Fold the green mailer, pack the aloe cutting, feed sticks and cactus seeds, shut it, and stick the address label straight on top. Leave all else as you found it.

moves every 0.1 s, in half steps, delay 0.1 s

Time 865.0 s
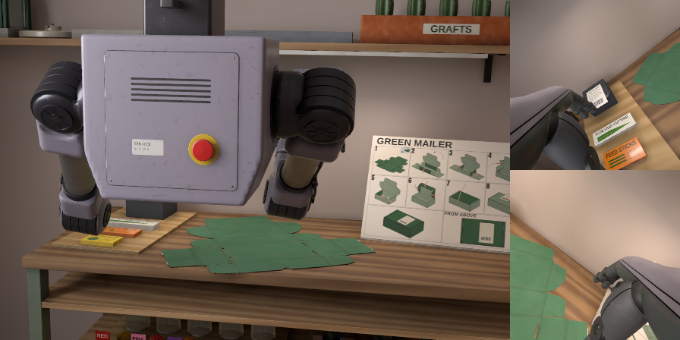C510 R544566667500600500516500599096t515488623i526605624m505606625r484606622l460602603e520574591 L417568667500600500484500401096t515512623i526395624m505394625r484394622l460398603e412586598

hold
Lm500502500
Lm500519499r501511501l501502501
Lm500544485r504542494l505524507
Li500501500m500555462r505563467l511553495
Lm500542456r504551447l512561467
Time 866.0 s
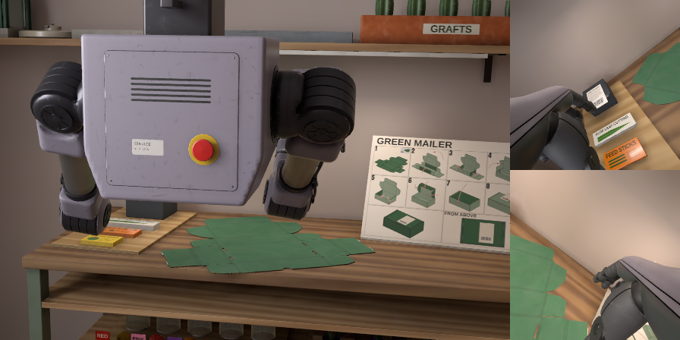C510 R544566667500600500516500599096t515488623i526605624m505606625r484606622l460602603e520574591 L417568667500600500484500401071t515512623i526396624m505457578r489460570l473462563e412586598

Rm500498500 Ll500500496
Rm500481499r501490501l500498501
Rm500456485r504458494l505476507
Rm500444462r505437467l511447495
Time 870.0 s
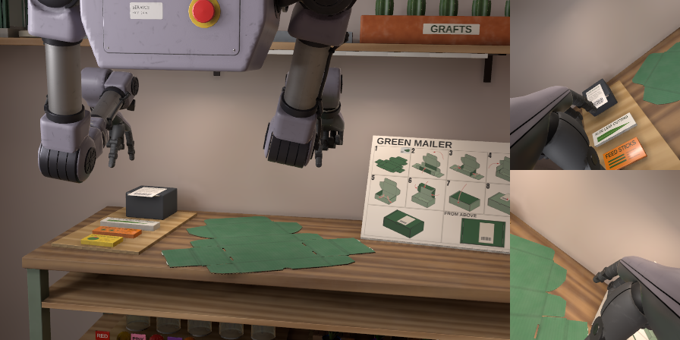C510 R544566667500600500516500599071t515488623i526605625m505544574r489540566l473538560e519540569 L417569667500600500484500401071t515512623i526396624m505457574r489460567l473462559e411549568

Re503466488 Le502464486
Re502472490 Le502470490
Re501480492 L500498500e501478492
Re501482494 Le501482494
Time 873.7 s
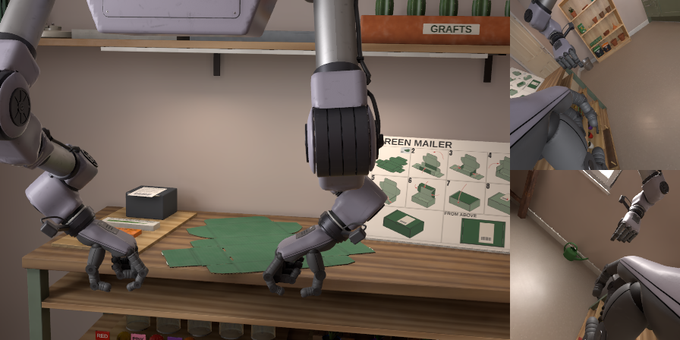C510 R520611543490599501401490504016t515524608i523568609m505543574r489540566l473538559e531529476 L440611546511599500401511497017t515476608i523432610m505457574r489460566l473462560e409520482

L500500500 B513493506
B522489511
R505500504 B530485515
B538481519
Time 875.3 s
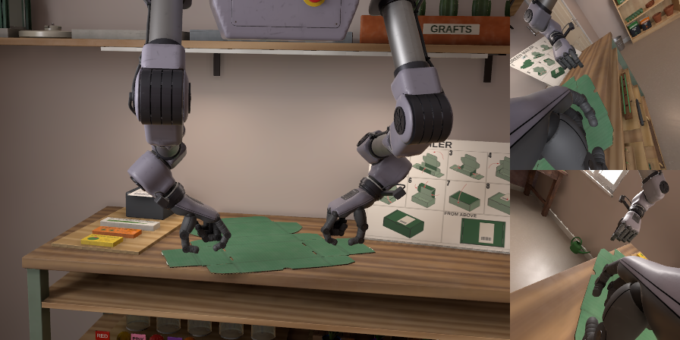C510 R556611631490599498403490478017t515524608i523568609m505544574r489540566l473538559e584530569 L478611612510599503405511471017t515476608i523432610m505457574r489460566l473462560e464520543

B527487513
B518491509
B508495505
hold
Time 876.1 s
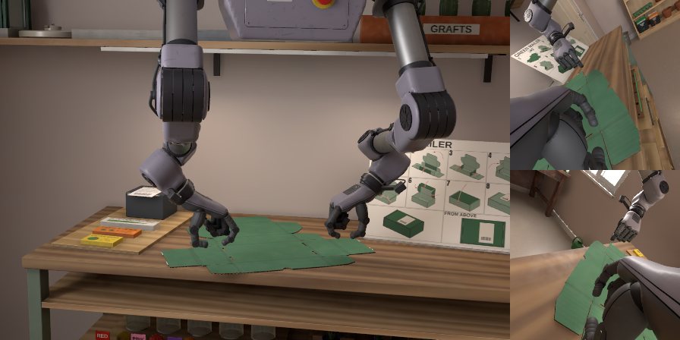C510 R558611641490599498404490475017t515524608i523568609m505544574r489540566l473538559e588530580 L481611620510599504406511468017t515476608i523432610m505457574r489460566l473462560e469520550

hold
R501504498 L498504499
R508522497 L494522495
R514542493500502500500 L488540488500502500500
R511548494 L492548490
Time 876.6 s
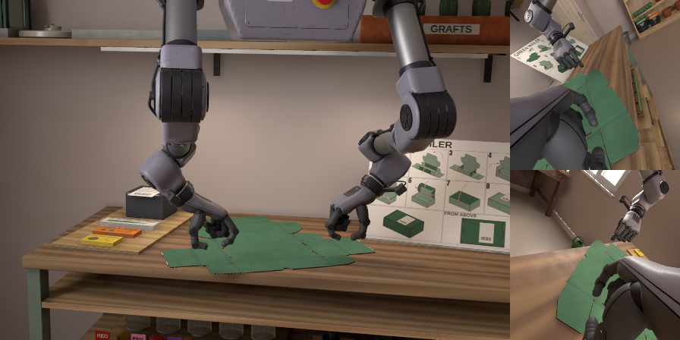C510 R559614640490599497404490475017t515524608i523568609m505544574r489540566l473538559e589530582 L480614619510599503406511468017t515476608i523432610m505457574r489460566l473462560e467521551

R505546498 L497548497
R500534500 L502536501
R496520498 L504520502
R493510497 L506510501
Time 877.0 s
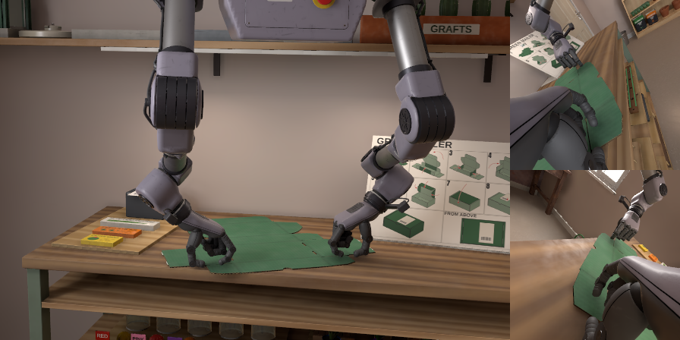C510 R560623640490599497404489476017t515524608i523568609m505544574r489540566l473538559e588532585 L479623618510599504406511469017t515476608i523432610m505457574r489460566l473462560e466524555

R493504497 L508504501
R491502496 L510502502
R489500495t500500501 L512502503
R491492496 L508494501
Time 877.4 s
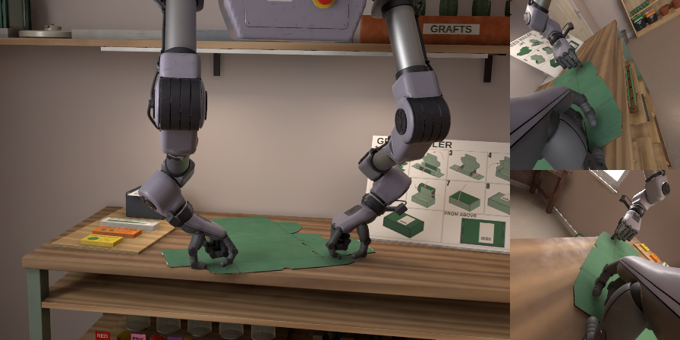C510 R558624639490600498404490476016t515524608i523568609m505544574r489540566l473538559e586532584 L481623619510599503405510469017t515476608i523432610m505457574r489460566l473462560e468524555

R496482498 L506482501t500500501
R495474498 L506472501
R490466498499500502500 L510466502
R483460494498500505500t500502499 L517460506501500494500t500498499
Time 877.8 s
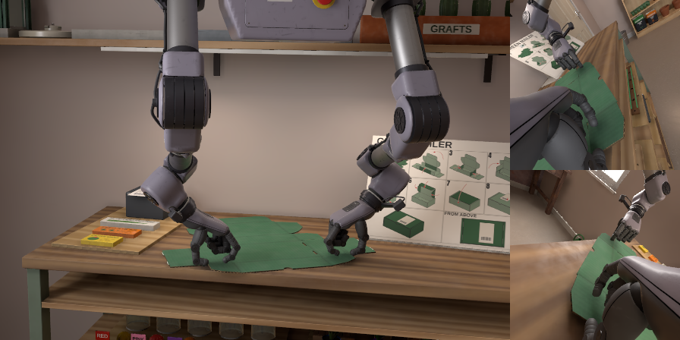C510 R557619639490599498404490476018t515523609i523568609m505544574r489540566l473538559e585531581 L482619619510599503405510469019t515478610i523432610m505457574r489460566l473462560e470522553

R475458491497500512500t500503499 L526456510503500488500t501497499
R466458489494500517500 L534456511506500483500t501496498
R457464487493500521500t500505498 L544464513507500479500t501495498
R446474484493500525500t501505499 L554474516506500476500t500494499
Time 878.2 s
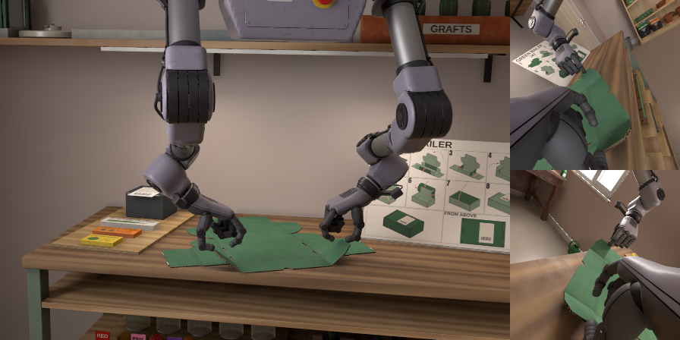C510 R552610637482598495405481476019t515522608i523568609m505544574r489540566l473538559e585529579 L487610621518598506407519470019t516478608i523432610m505457574r489460566l473462560e472520551

R440486482494500528500 L561486516507500475500t500495500
R442502483493500525500t500502502 L559502515508498473500t500497501
R445516482493500525500 L555514514508500473500
R448526483494502524500t500498502 L549524513507500479500t500502502
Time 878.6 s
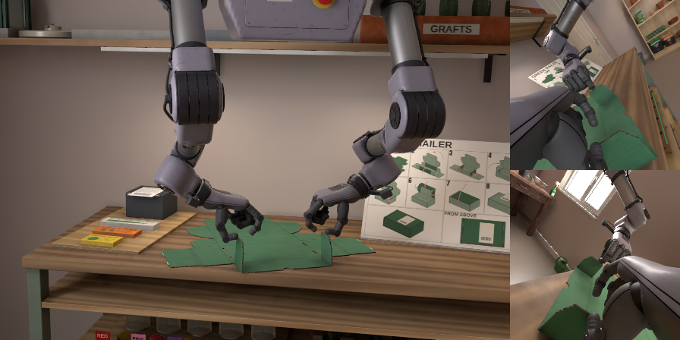C510 R539607634464593491410463477013t516528607i523568609m505544574r489540566l473538559e580530580 L500608624535593511412537471013t516472607i523431610m505457574r489460566l473462560e476523555

R457532487494500517500t500498501 L544532513506500483500t500503502
R468536492499500508500t500497501 L533538510t499503502
R476538494 L521538507502500496500t499503502
R485536495 L516536503
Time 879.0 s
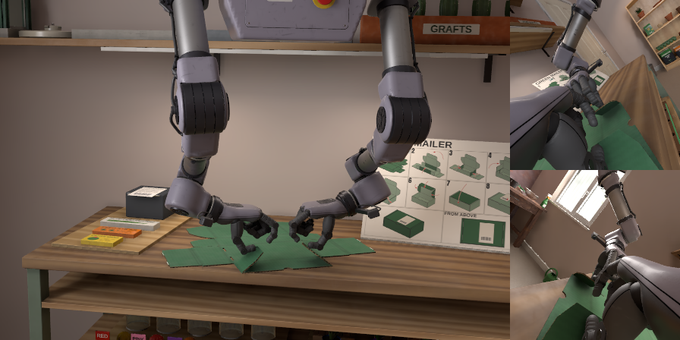C510 R530615631455588489414453478015t516525608i523568609m505544574r489540566l473538559e575533584 L509615627544588514416547472015t516474608i523431610m505457574r489460566l473462560e478528562

R492530499t500498501 L510530502t500502501
R496516498500500500500 L504516502
R499508497 L502508501t500502500
R506482501 L495482498
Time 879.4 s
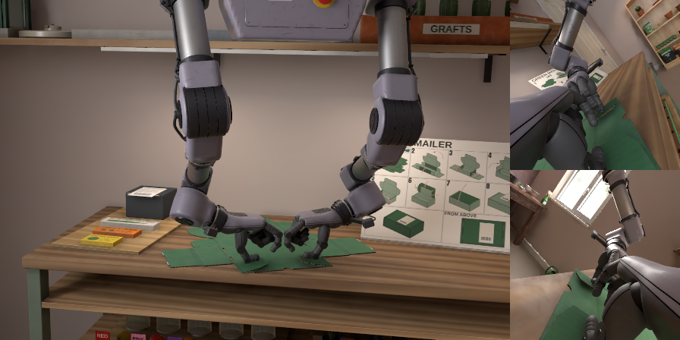C510 R529618631456589489414454478015t516526608i523568609m505544574r489540566l473538559e573533585 L510618627544589514416546472016t515475609i523431610m505457574r489460566l473462560e478528563

R515454505t499497500 L485454495501500498500t500503500
R532440508500500496500t499498500 L469440491498500504500
R543440511501500487500 L457440487495500511500
R543444513505500485500t500501500 L457444487495500515500t500499500
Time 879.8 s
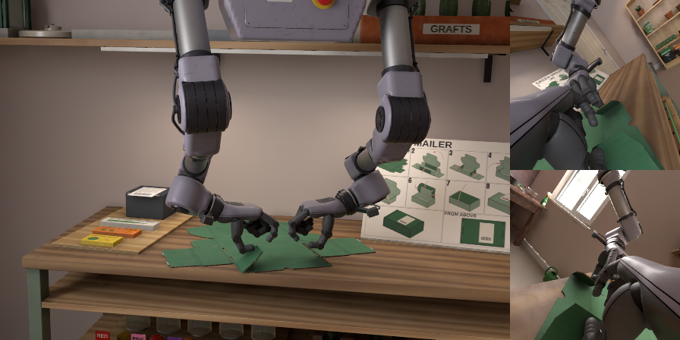C510 R532611632457590489413456478018t515523609i523568609m505544574r489540566l473538559e577531581 L506610626542590514415544472018t515477609i523431610m505457574r489460566l473462560e478525558

R538448517505500485500 L459450493495500515500
R533468543503500484500 L447468516494500517500
R530490575503500484500 L433490542494500517500
R523504591504502486500 L432506559495500515500
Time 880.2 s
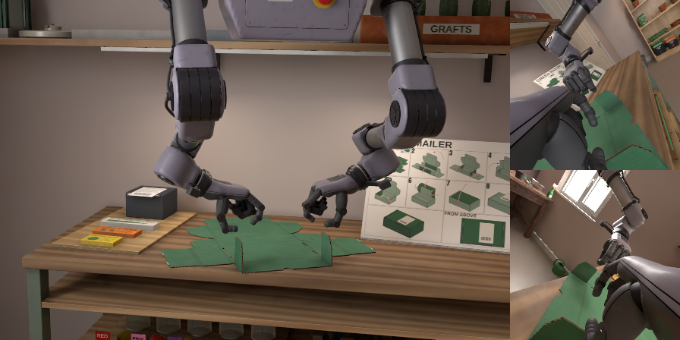C510 R542601639470595492408469477017t515524609i523568609m505544574r489540566l473538559e583531581 L494600627529595510410531470017t515476609i523431610m505457574r489460566l473462560e472522553

R520512588504506486500 L437512562496500514500
R514520585506514487500 L445522563497500512500
R505530586507522490500 L451532570498500510500
R503536587507524490500 L454536574498500510500
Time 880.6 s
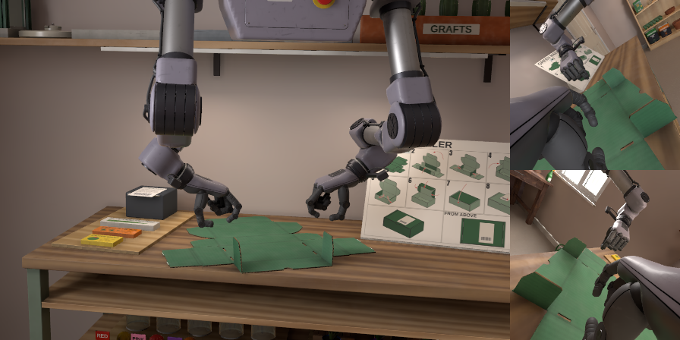C510 R546604659479598497404479484017t515524609i523568609m505544574r489540566l473538559e583537594 L480604641520598507407521469017t515476609i523431610m505457574r489460566l473462560e462531564

R502536584509524491500 L455534572498500510500
R500536583509526489500 L456536570496500509500
R499536581509526491500 L458536569496500509500
R498528567506520492500 L465528559499500508500
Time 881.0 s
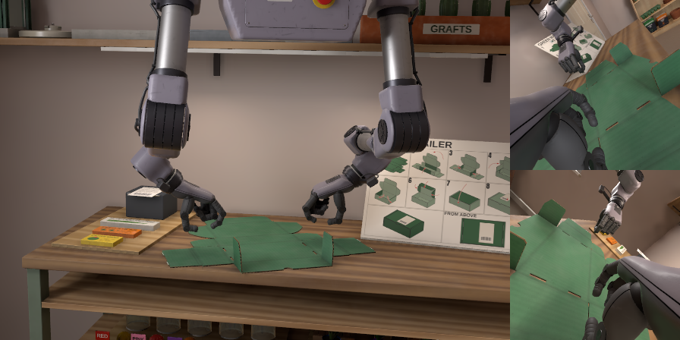C510 R547612678486599506401486501017t515524609i523568609m505544574r489540566l473538559e579541605 L470612656514599504406514469017t515476609i523431610m505457574r489460566l473462560e456538581

R500520548505514494500 L475520541499500506500
R501512522503508497500 L487510518
hold
hold
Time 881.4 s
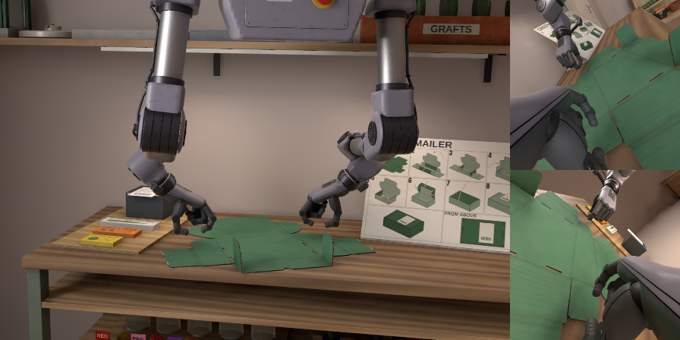C510 R547616687490599509401489510017t515524609i523568609m505544574r489540566l473538559e577542609 L465616664511599503406511469017t515476609i523431610m505457574r489460566l473462560e455540587

hold
R498524499 L503524499
R500544500 L505544498
R497536501 L504538500
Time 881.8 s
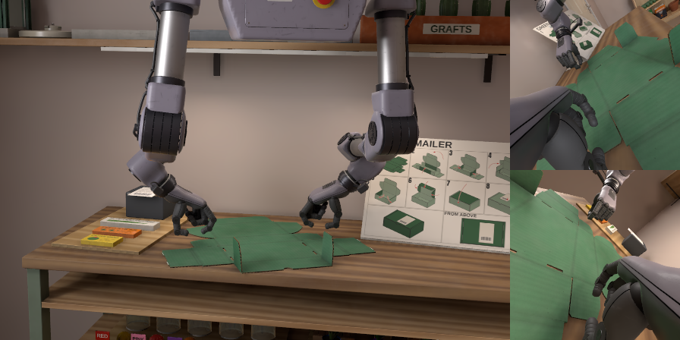C510 R547618687490599510401489510017t515524609i523568609m505544574r489540566l473538559e577542609 L465618664510599503406511469017t515476609i523431610m505457574r489460566l473462560e455540587

R496522500 L504522502
R493510497 L505508502
R494506495 L508504501
R491504496t501501500 L511504500500498500500t500499500
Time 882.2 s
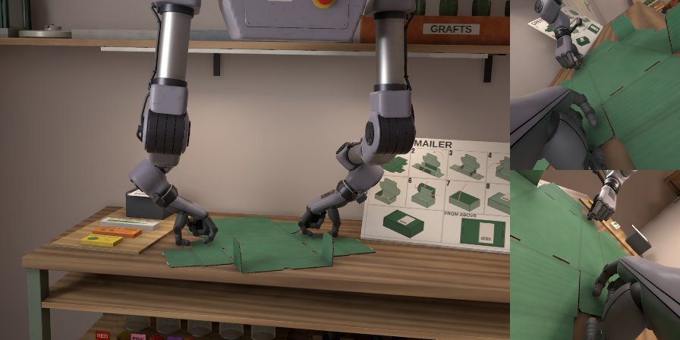C510 R546623687490599510401490510017t515523608i523568609m505544574r489540566l473538559e576542611 L467623664510599503406511469018t515477608i523431610m505457574r489460566l473462560e457541590

R489504495 L511502500
R492494494 L509494500500500500500
R495484496 L504484500
R493474497500498500500t501502500 L506472501
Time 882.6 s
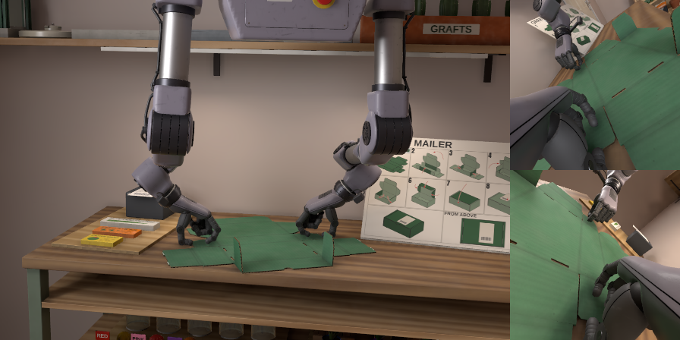C510 R545623687491599510401490510017t515523608i523568609m505544574r489540566l473538559e574542611 L468623665510599503406510468018t515477609i523431610m505457574r489460566l473462560e459541590

R488466497499496502500 L510466502t501498500
R483460494498492505500 L517460506501500494500t501497500
R475456491495484511500t502504499 L525456507503500488500t501496499
R465458486494480517500 L535458509506500483500
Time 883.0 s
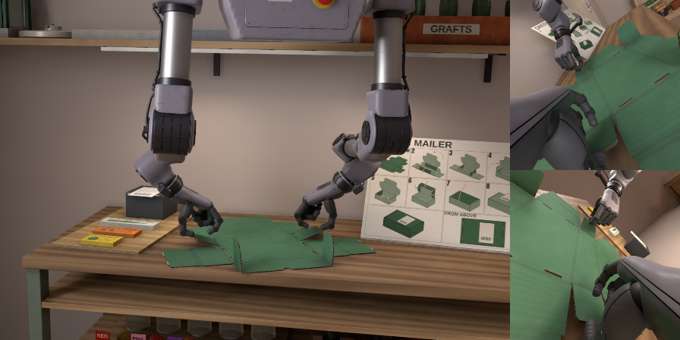C510 R543616686489599509401488506019t515522609i523568609m505544574r489540566l473538559e574542609 L470616665511599504406512469020t515479610i523431610m505457574r489460566l473462560e460541587

R456464485494478524500t502505498 L545464512507500479500t500494498
R445474480490476526500t502506499 L554474516507500475500t500494499
R442488478490474526500 L559488515508500473500t500494500
R440502477490474526500t501503502 L559502515507500475500
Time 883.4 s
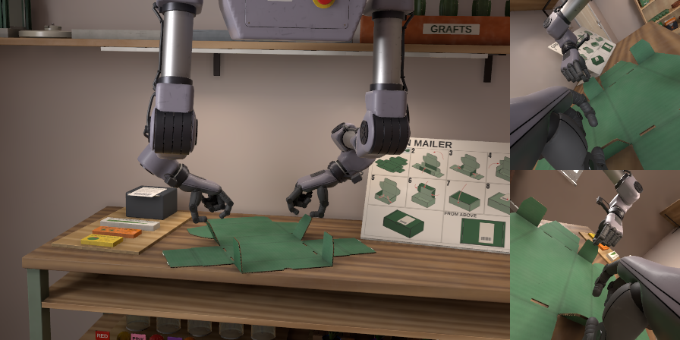C510 R532607682472596500405472489014t516527606i523568609m505544574r489540566l473538559e571543613 L480607668527596509409528470014t516473606i523431610m505457574r489460566l473462560e462540587

R444516479489476526500t500499503 L557516515507500475500t499501503
R452526485490484522500t500498502 L549526513507500479500t499503503
R459532488494494517500t500498501 L540532514507498484500t499503502
R467538490t499497500 L533538508t500503501
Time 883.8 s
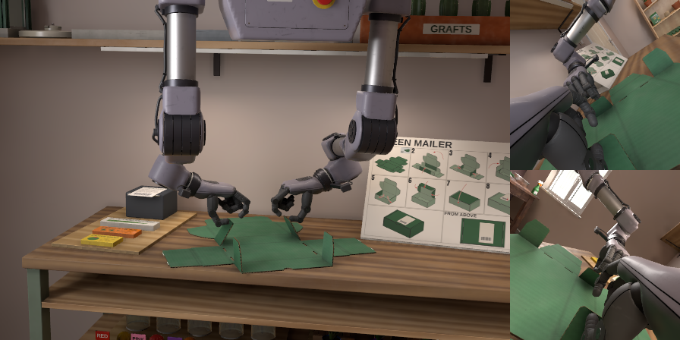C510 R520611678457589489413455478013t517527608i523568609m505544574r489540566l473538559e567543621 L492611672542590514415544472013t516472608i523431610m505457574r489460566l473462560e465542592

R475540491 L524540506502500496500t500503500
R485534495t499497500 L514534504t500503500
R490528498t499497501 L509528504t500503500
R496518498 L506518501
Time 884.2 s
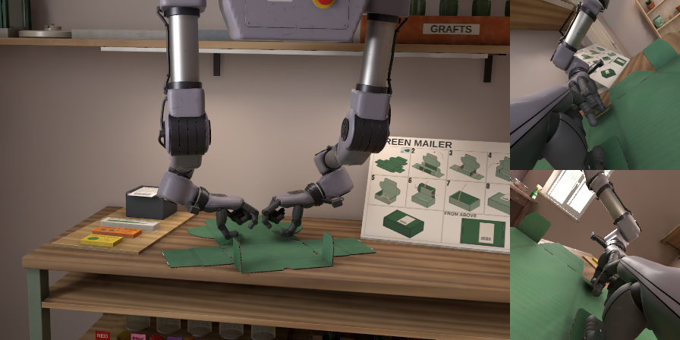C510 R516618676455588488414453478016t516525608i523568609m505544574r489540566l473538559e564543624 L497618673545588515416547472016t516475609i523431610m505457574r489460566l473462560e467542597

R499510497 L503508499
R507484499t498497501 L495484496
R516454503 L484456493499502497500
R531438509502500496500 L468438488498502505500t499502500
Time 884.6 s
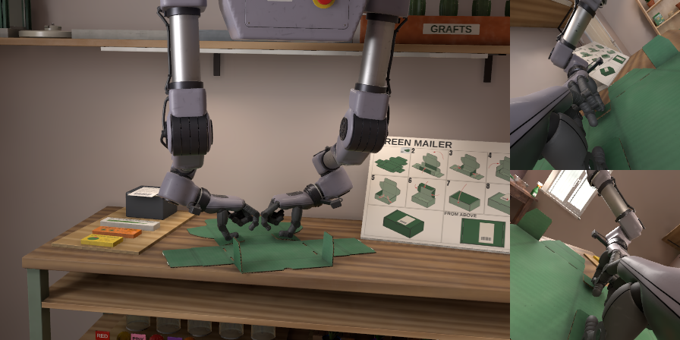C510 R516617676456589489414455478016t516524609i523568609m505544574r489540566l473538559e564543623 L497617673543589515416546472017t516476608i523431610m505457574r489460566l473462560e467542596

R543440513503504488500 L457440487497500512500t499501500
R544444513505510485500t500501500 L456444487495500515500t500499500
R545448512505512485500 L456448485493500516500
R564466509506504483500 L444468468493500516500
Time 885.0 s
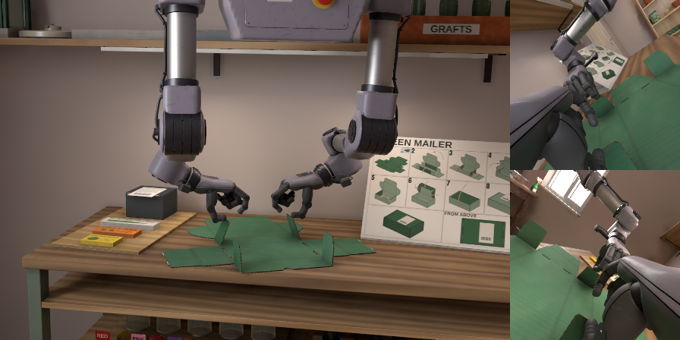C510 R524605679462592492410462480018t515523609i523568609m505544574r489540566l473538559e568543616 L488605670537592513412539471018t515477609i523431610m505457574r489460566l473462560e465541588

R588490504503494479500 L428490450494500519500
R596508497501492478500 L423508437494500519500
R593516489502496481500 L430516436494500517500
R590528479502502486500 L435528429495500515500
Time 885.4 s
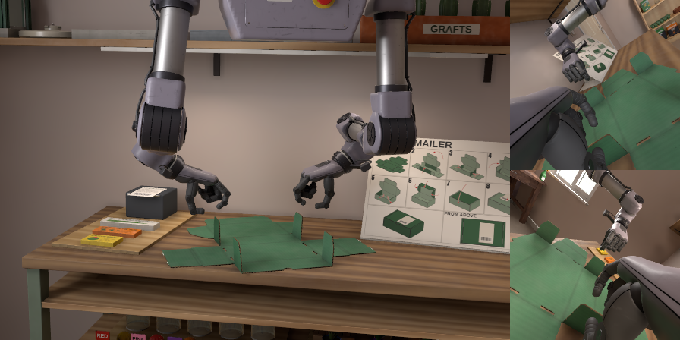C510 R545602680478597495405477478017t515524609i523568609m505544574r489540566l473538559e583542613 L471602659522597507408523469017t515476609i523431610m505457574r489460566l473462560e450535574

R586540469503508488500 L444540424497500512500
R586544464502510490500 L449546422498500510500
R584544465502510490500 L449544422496500509500
R567536473501510492500 L460536438497500507500
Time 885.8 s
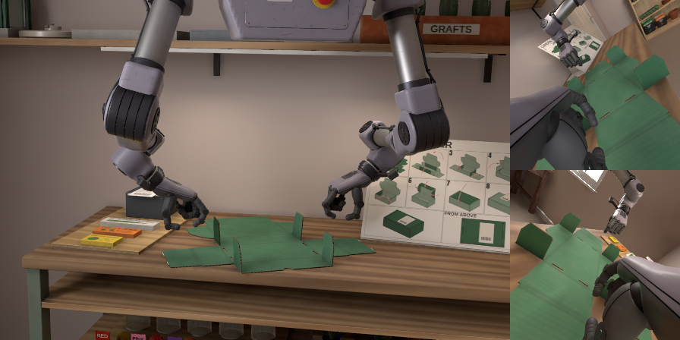C510 R564610673486599497402486483017t515524609i523568609m505544574r489540566l473538559e599537607 L459610642513599504406514469017t515476609i523431610m505457574r489460566l473462560e440527565

R547526479501508494500 L470526458499500506500
R525514489 L485512480
L496504494
hold
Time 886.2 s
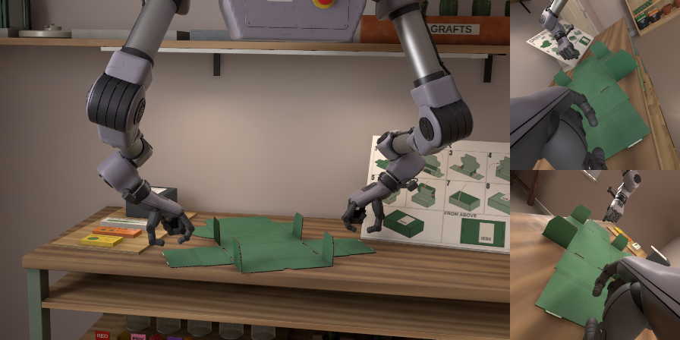C510 R573615670490599498401489488017t515524609i523568609m505544574r489540566l473538559e604535605 L453615634510599504406511468017t515476609i523431610m505457574r489460566l473462560e437525562

hold
R501528498 L502528501
R501552498 L502552501
R498542499 L504544502
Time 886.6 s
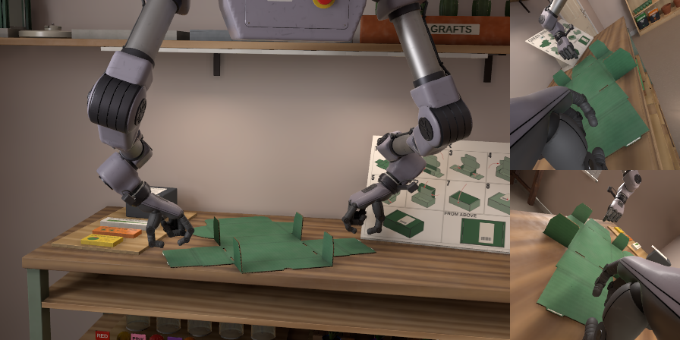C510 R573619669490599498401489487017t515524609i523568609m505544574r489540566l473538559e602536607 L454619634510599504406511468017t515476609i523431610m505457574r489460566l473462560e439528565

R496524498 L504524502
R495510498 L506510501
R491506496 L511504500
R489504495t500501500 L513504501
